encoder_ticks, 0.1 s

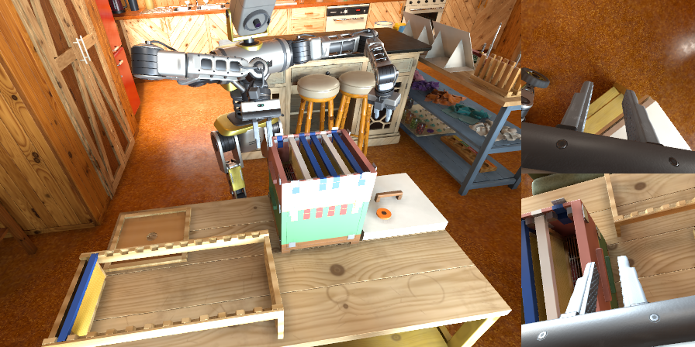R joints 120 39 -109 122 77 -84 102, 453 -159 366, 52 -18 -84, -33 -94 -1, 24. L joints 104 79 -112 112 77 -98 -37, 350 444 246, -12 33 -94, 94 35 1, 36. Torso joints 440. Base. Camera 1100 -482 821, -71 34 -62, 46 89 -4
3418,2490,803,3437,2926,1096,3208,24,3228,2952,779,3325,2921,936,1628,36,440,0,0,2048

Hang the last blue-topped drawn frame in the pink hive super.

3420,2607,762,3463,2881,1125,3130,24,3229,2952,779,3325,2921,934,1628,36,439,0,0,2048
